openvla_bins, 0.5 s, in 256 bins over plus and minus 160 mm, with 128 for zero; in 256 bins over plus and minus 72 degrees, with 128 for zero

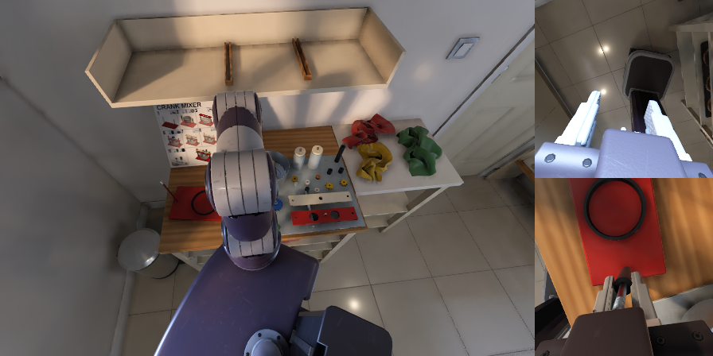R -142 57 871, -33 49 81, 5 -85 53, 21. L -393 462 418, 0 53 85, 40 -78 48, 60. Base. Head -67 58. Camera 892, 0 -53 -85

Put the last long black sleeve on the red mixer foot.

133 121 119 128 128 128 92 128 128 128 128 128 128 163 128 128 128 128 128
